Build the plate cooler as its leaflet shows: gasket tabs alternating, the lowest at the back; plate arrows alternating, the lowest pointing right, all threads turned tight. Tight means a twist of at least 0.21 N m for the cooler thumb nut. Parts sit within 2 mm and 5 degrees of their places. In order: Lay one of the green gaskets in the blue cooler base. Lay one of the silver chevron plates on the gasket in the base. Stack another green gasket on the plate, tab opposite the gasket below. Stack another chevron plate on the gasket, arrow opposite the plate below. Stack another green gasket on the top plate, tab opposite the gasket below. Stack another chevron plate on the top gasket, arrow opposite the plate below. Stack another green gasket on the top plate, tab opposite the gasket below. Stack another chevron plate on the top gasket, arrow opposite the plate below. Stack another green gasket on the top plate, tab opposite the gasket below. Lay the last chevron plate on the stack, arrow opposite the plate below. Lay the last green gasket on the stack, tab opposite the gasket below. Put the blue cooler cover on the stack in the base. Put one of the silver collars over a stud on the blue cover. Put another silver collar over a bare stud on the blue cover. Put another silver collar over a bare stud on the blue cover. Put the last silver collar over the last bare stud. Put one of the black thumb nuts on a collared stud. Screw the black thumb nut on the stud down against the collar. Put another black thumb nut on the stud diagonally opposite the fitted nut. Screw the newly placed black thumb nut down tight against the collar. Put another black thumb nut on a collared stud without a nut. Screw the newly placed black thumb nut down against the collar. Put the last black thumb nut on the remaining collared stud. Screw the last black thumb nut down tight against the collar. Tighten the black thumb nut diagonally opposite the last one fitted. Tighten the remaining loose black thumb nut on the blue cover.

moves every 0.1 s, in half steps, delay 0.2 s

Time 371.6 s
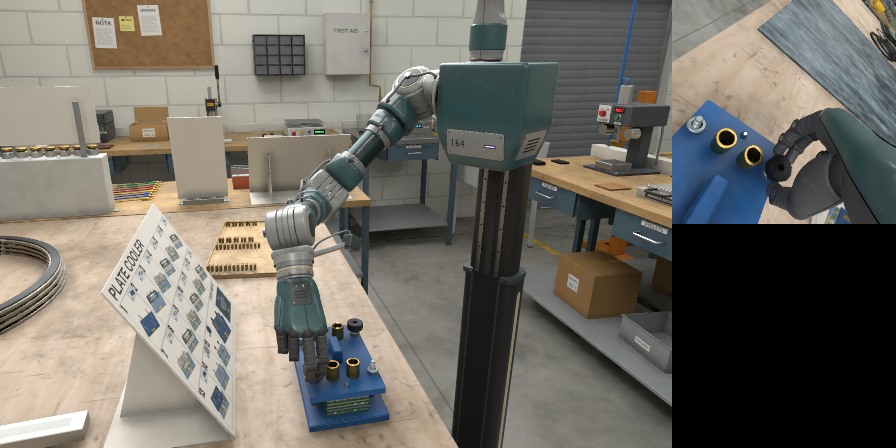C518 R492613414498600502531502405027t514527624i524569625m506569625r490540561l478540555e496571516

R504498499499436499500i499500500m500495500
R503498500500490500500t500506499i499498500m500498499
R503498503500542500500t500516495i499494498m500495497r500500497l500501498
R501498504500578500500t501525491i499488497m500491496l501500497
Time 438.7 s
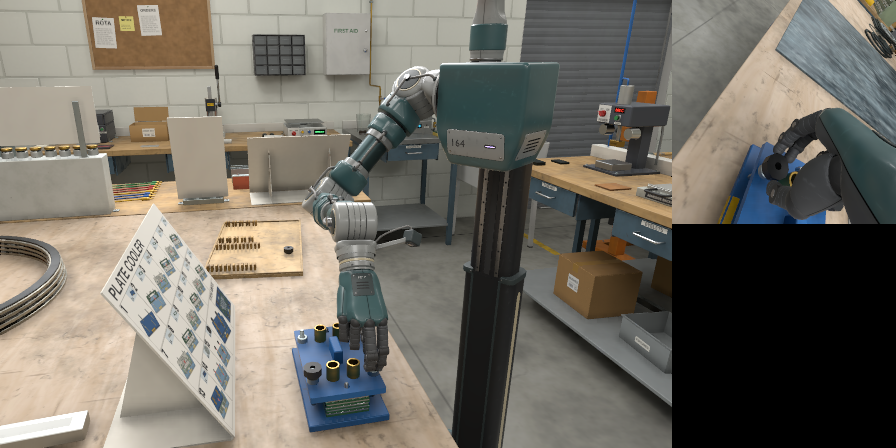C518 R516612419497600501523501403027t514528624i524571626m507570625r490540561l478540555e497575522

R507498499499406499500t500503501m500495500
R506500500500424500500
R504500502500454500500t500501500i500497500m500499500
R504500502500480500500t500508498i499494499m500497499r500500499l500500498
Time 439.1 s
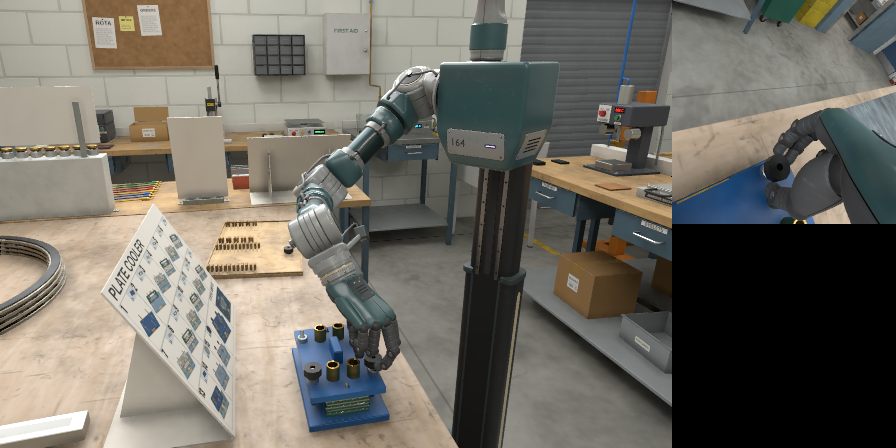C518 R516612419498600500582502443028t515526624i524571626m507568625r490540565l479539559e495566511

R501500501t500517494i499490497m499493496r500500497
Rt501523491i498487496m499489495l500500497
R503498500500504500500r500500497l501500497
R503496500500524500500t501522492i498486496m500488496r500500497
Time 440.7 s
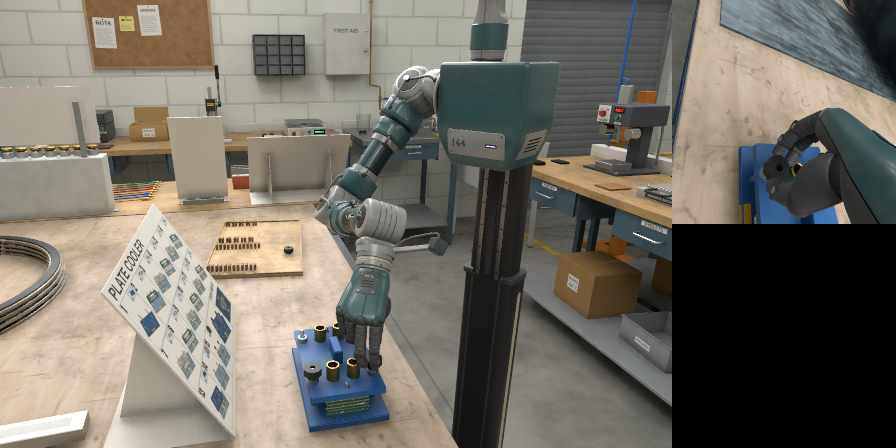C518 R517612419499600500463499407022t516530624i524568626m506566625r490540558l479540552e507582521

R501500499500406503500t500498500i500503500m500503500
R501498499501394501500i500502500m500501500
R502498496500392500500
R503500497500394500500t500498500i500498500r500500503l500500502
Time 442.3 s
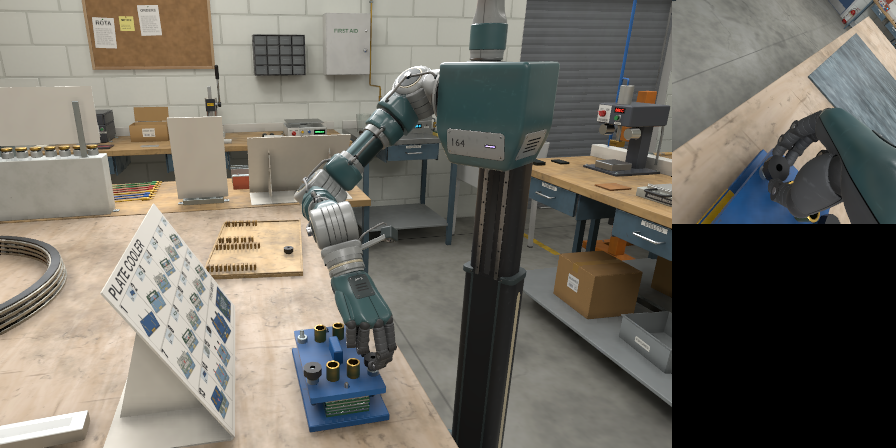C518 R517612419498600500538501407020t514531623i524567625m507566625r490540563l479540556e496573521

R504500502500590500500t500502499i500499499m500499499r500500501l500500501
R501500501499558501500t499500500i500501500m500501500
R501500501500502503500t499499500i500502500m500502500
R500500500501450501500t500499500i500502500m500502500r500500501
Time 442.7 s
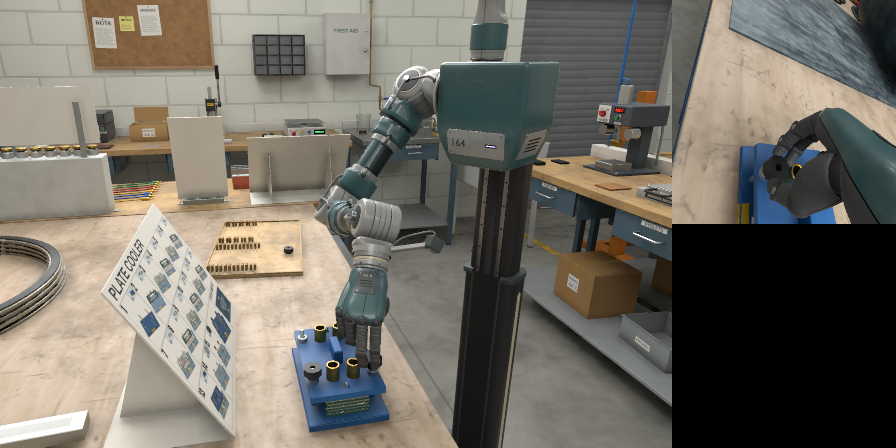C518 R517612419499600500468500405021t515530624i524568626m506566625r491540561l479540555e507582521

R499500499501414501500t500499500i500502500m500502500
R500498497499398501500
R502496496499394501500
R504496496500394500500
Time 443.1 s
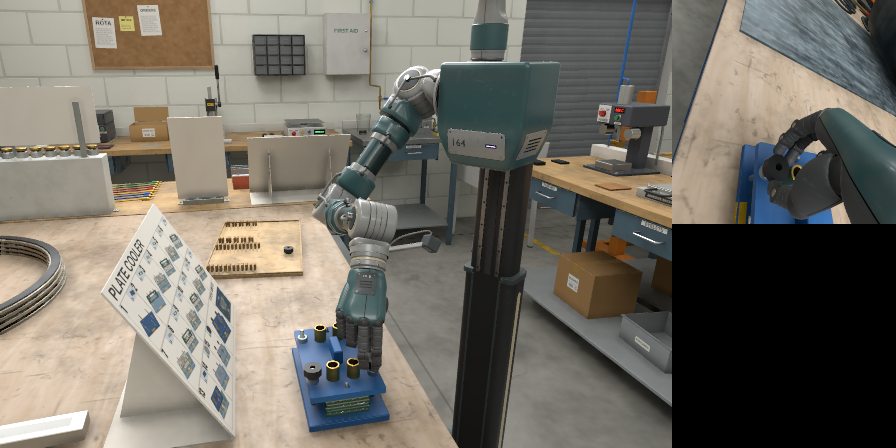C518 R517612419498600501492501400026t514529624i524570625m506568625r491540562l479540556e502579522

R504496496500394500500
R506498497500396500500t501502501i500496500m500497501r499500504l500499504
R506498497500408500500i500494500m500496501
R504498499499434499500t501499500i500499500m499500500l500500503
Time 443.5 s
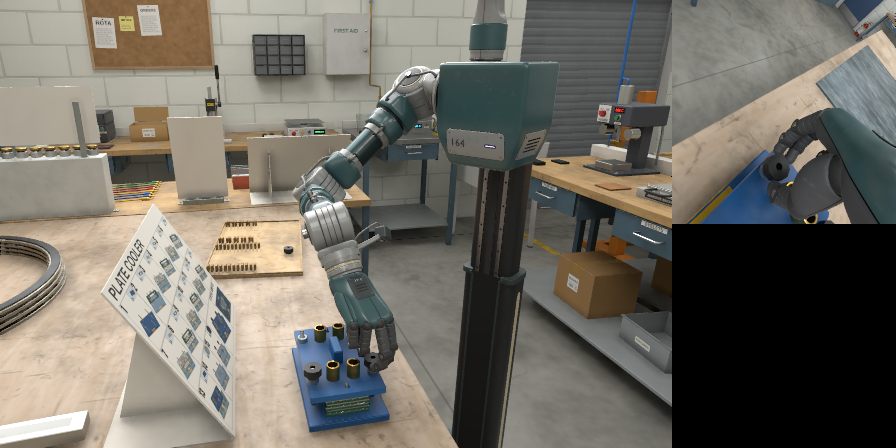C518 R516612419497600500569502428027t514528624i524571626m506569625r491540562l479540556e494566513

R504498502499490499500t501510497i499496499m500497498r500500499l500501499
R501498501500544500500t500520493i499493497m500493496r500500497l501500497
R501498504500582500500t501521493i499491497m500492496l501500497
R503498503499598499500t502515495i499492498m500493497r500500497l501501497e505546564
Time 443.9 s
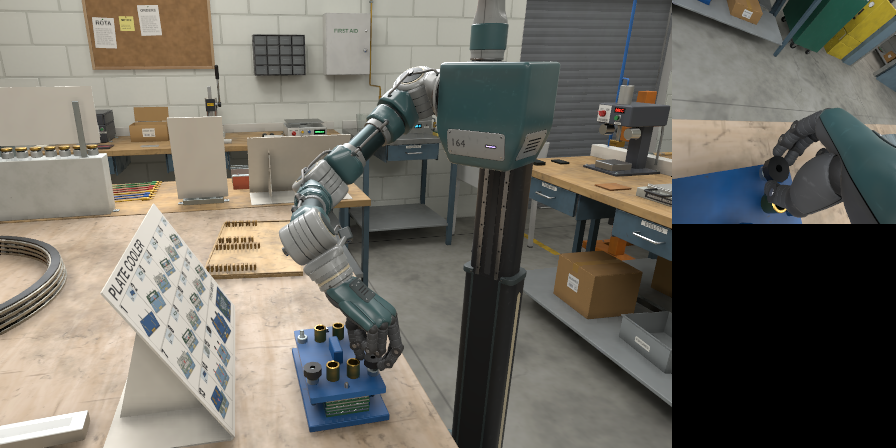C518 R516612418498600499589501455025t516528624i524568626m506567625r490540566l478539559e495563508

R504498502499606499500t502515496i498491498m499491497r500500497l501501497e531562553
R504498502499610499500t503519494i498489497m499489496
R504498502500610500500t503521493i498488497m499488496r500500497l500500498
R503498500500606500500t502518494i499490497m500491497
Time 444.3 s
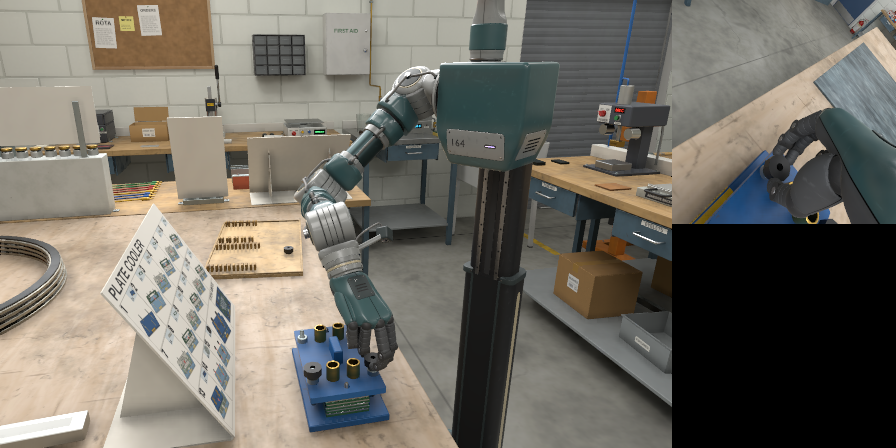C518 R517612419498600500544501410022t515530624i524568625m506567624r490540562l479540555e496573520

R503498500500594500500t500506498i500497499m500497499r500501500l500501500
R501498501500570500500t499499500i500501500m500501500r500500502l500500501
R500498500500518503500t500499500i500502500m500502500
R500498500500462503500t500498500i500502500m500502500
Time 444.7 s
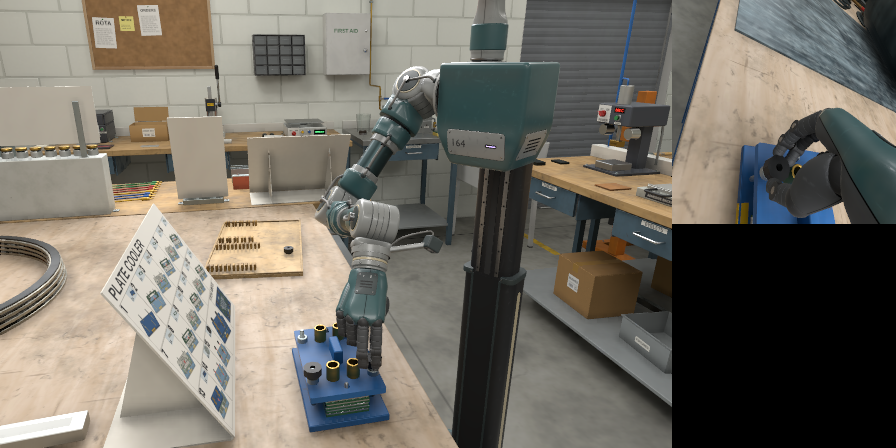C518 R517612419499600500472500404022t516530624i524568625m506566625r490540559l479540554e507583521

R500498500501422501500
R500500500501402501500m501500500
R500498497500392500500t500498500i500499500r500500501l501500501
R503498497500390500500r500500502l501500502e457448472
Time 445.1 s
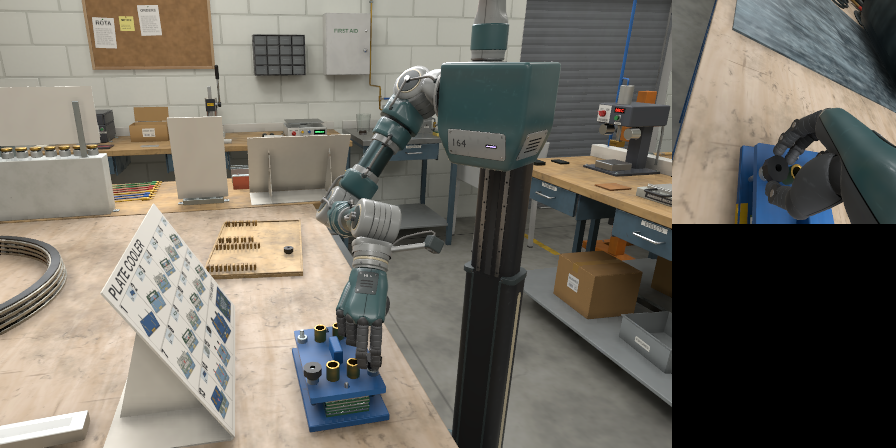C518 R517612419498600500495500400027t515527624i524570625m506569625r490540561l478540555e501578522

R503498497500390500500i499498500
R507500499500392500500t500501500i499500500m500499500r500500504l500499504
R506498497499404499500t500504500m500496500
R506500500499424499500m500496501
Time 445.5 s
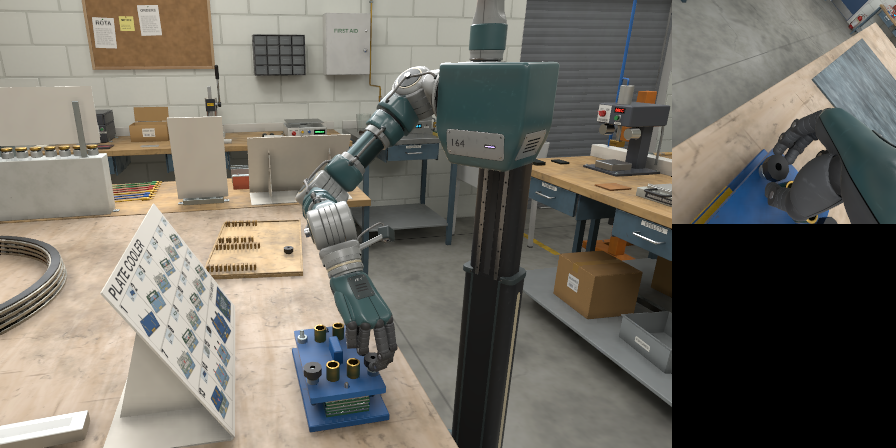C518 R516612419497600501558502419029t515526624i524570625m507568625r490540563l479540556e495570517

R504498502500476500500m500502500
R503498503500532500500t499506499i500496500m500498499r500500499
R501500504500574500500t499515495i499492498m499493497r500500497l500500498
R503498503499596499500t502523492i499488497m499488496l501500497
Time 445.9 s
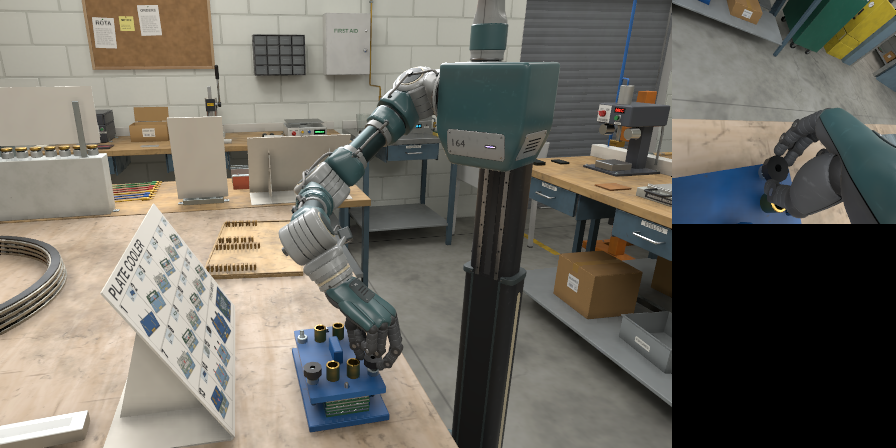C518 R516612418498600499590501456025t517528624i523571625m506566625r490540566l479539559e496564507

R504498502499604499500r500500497
R504498502499606499500t504521493i499487497m500488496r500500497l501501497
R504498502499606499500r500500497e540548525
R504498502499606499500t504519493i498488497m500490496l500500498
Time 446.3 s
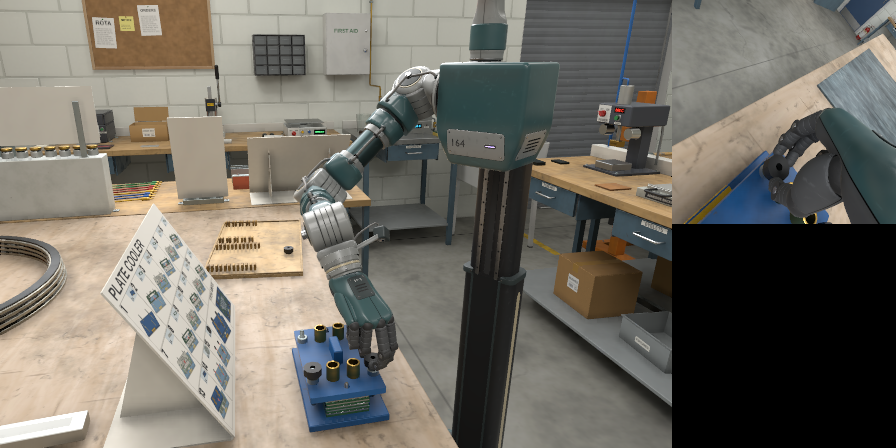C518 R516612419498600500548501412020t514532623i524569625m506565624r490540563l479539557e495571519

R504498502499596499500t502509498i499495499m500496499r499500500l500499500
R504500502500582500500t500500499i500501500m499500500r500500502l500500501
R503500500500554500500t500499500i500502500m500501500l500500502
R503500500501524501500t500499500i500502500m500502500
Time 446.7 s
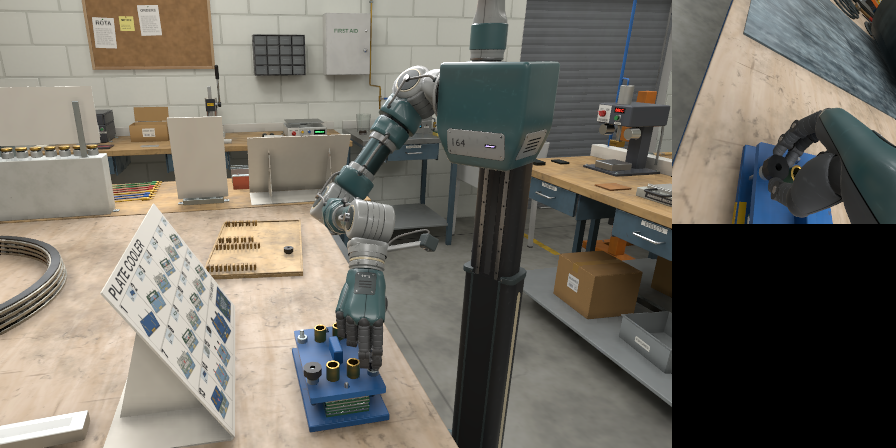C518 R517612419499600500478500402020t514532623i524568625m506565625r490540560l479539555e505581522

R501500501501506501500t501499500i500502500
Ri500501500m499501500
Ri500498500
R500500500499482501500
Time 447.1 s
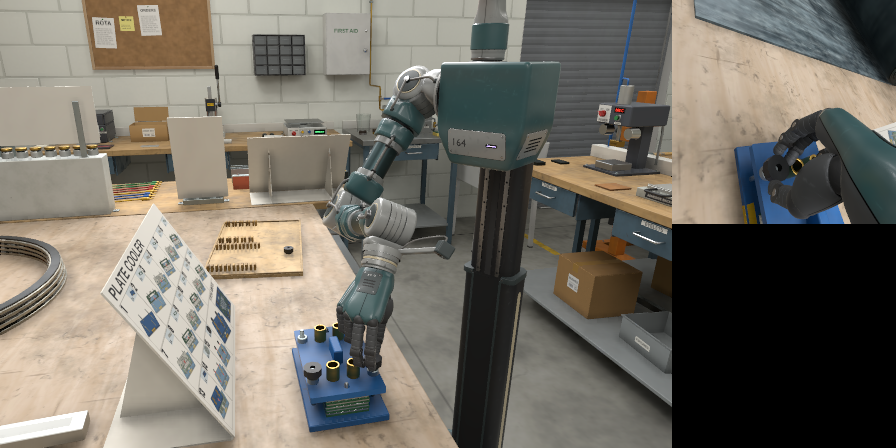C518 R517612419499600500455499411025t514529624i524571625m506567625r490540562l479539557e510584520

R499500499500454503500m499501500
R499498499501426501500
R500498497501406501500
R500496497500398500500m501500500
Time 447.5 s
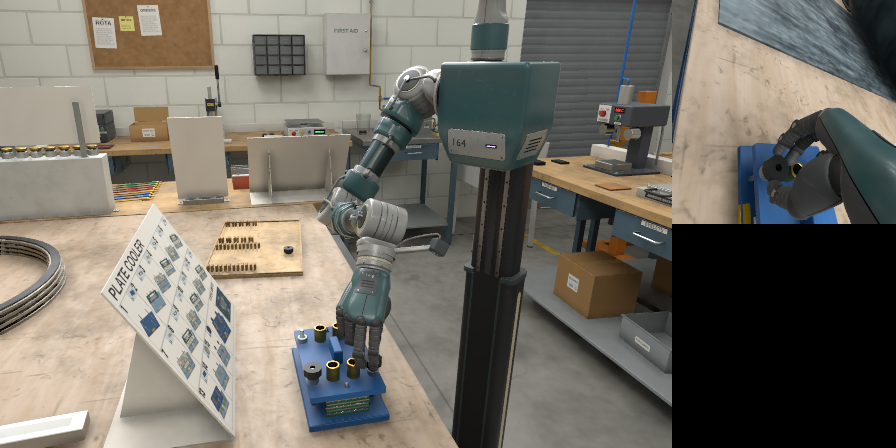C518 R517612419498600500475500403025t514529623i524570625m505568625r490540562l479539557e507582521

R501496499499394499500t499501500
R503496497499394499500i499498499
R503498497499394501500
R506498497499402501500t501501501i500499500m500496500r500500504l500500503
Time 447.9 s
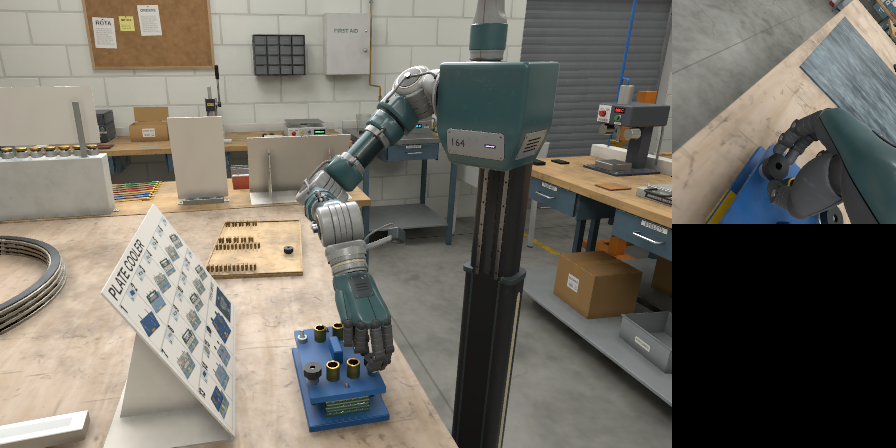C518 R516612419498600501545502411025t514529623i524570626m506568625r490540562l479539557e495572520

R506498500499414499500i501500500
Rt501499500m500501500
R503498500501512499500t500508497i499496499m500497498r500501499l501500500
R501498501500562500500t499514496i499493499m500495498r500500497l501500497
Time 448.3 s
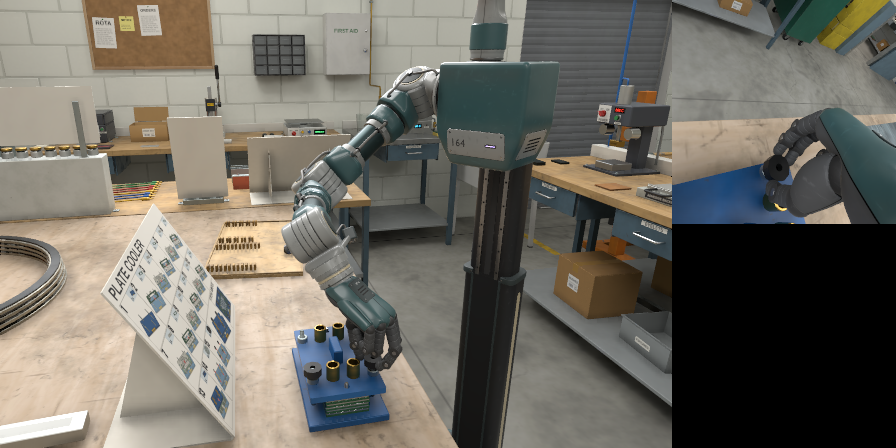C518 R516612419498600499590501456025t516528625i524570625m506567626r490540566l478539559e494564508

R501498501500590500500t501510497i499496499
R503498503499604499500t502511497i499495499m500494498r500500497e512552563
R504498502499608499500t503513496i499493498m500492497r500500497l500500498e535564549
R504498502499610499500t502517495i499491498m500491497l500500498
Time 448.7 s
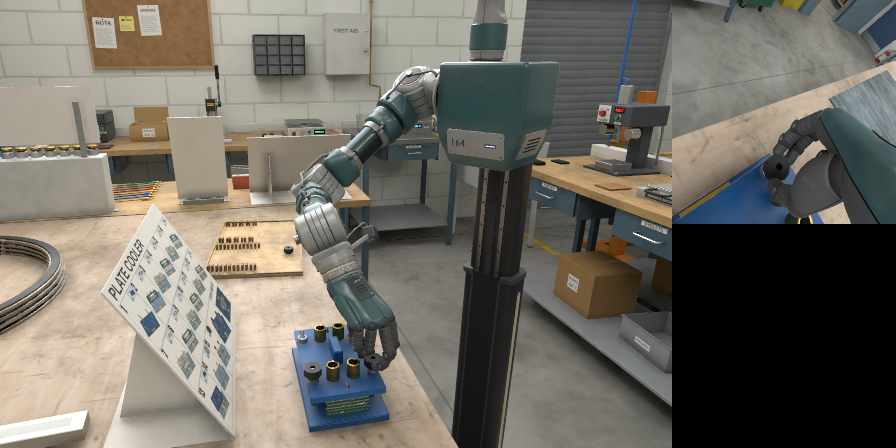C518 R516612419498600501562502421023t515530624i524569625m506567625r491540563l479539557e493567515

R504498502499610499500t502519494i499490497m499489496r500500497l500501498
R504498502499602499500t501511497i499495499m499495498r500500499l500500499
R504498499500586500500t500501500i499500500m500501500r500500501l500500501
R504498499501550501500t500499500i500501500m501502500
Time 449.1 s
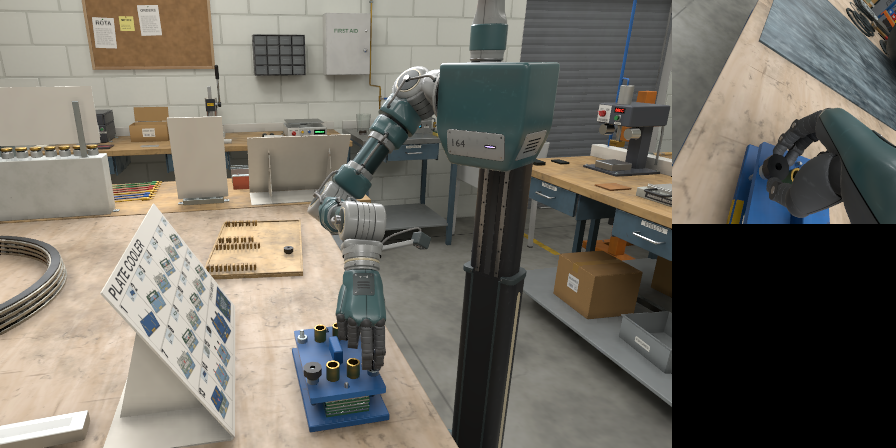C518 R517612419499600500488500401021t516531624i524569625m506566625r491540560l479540554e502579523

R501498499501494501500t500499500i500502500m501502500
R499500499501444501500
R499500499500412503500m500501500
R501498499500398503500i500499500
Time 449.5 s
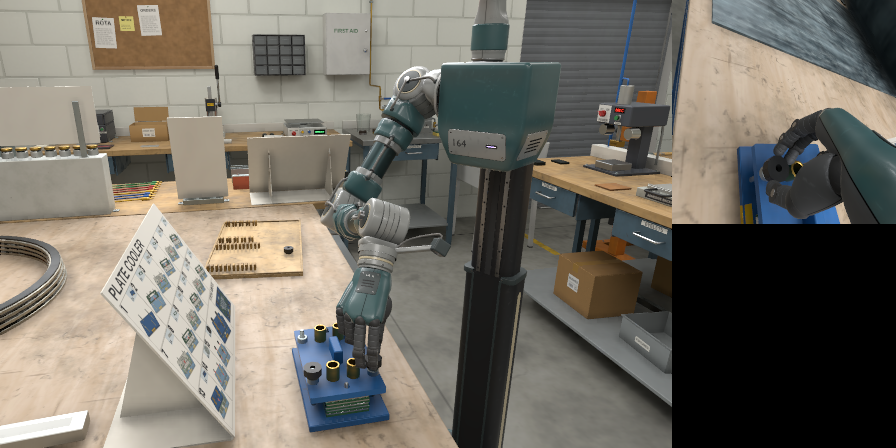C518 R517612419499600500470499405026t515528624i524570625m507568625r491540561l479540556e509583521

R503498497501392501500i500498500
R503498497500390500500t500499500
R503500497500390500500i500497500
R504500499500396500500t499498500i500501500m500496500r499501505l500499504
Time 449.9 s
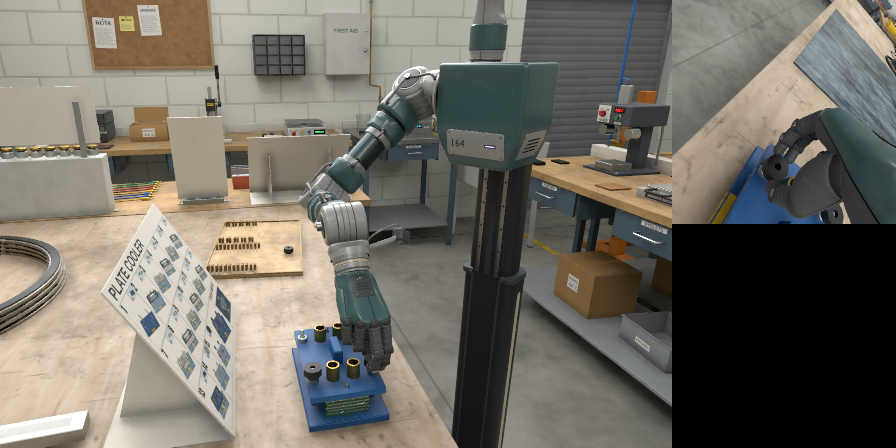C518 R516612419497600501540502408026t516528624i524570625m507569625r491540561l479540556e497574521

R504498499500410500500
R504498502500442500500m500496500
R504498502501500499500t500506499i499496499m500498499r500500501
R503498503501552499500t499516496i499491498m499494497r500500497l501501498
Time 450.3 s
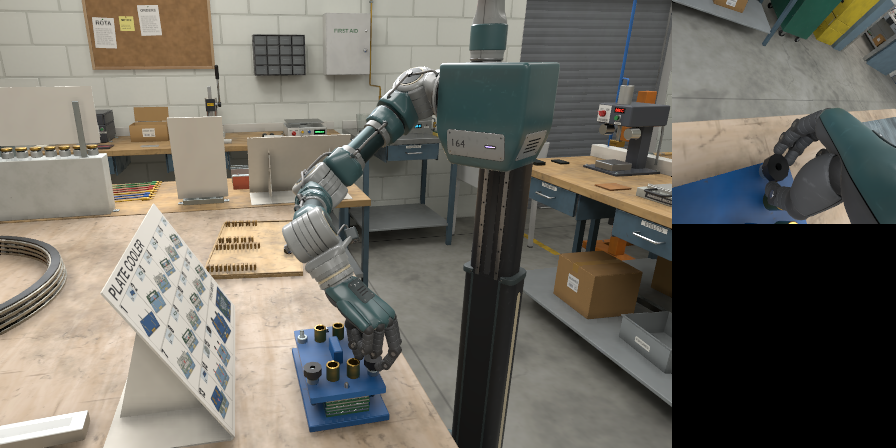C518 R516612418498600499589502454028t517526624i524571625m507567625r490540566l478539559e495565509

R501498504499586499500t501524492i499488497m499490496
R501498504499600499500i499489497r500500497l501501497e508548564
R503498503499606499500t504520493i498487497m500489496r500500497l501500498
R504498502499606499500l500500498e538552535
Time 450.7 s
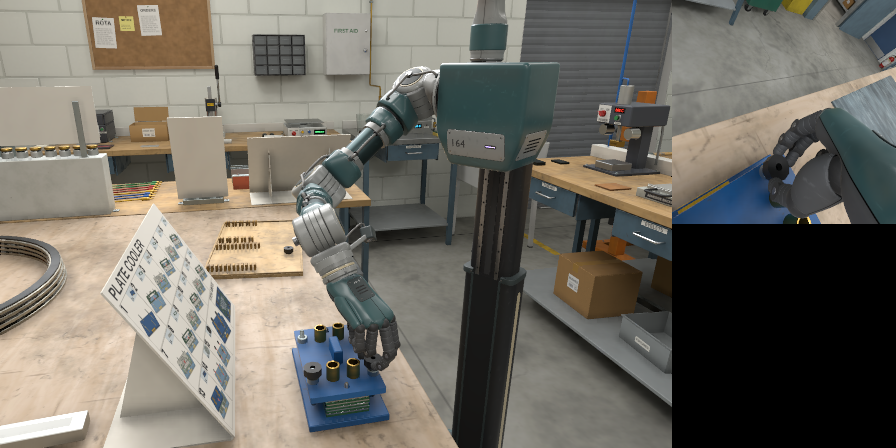C518 R516613419498600500564501423020t514532623i524569625m506565624r490540564l479540558e494567514

R504498502499606499500t504520493r500500497l500500498
R504498502500604500500t503514496i499491498m500493498
R504500502500592500500t501505499i500498500m500498500r500500501l501500500
R503500500500568500500t499500500i500501500m500501500l500500502
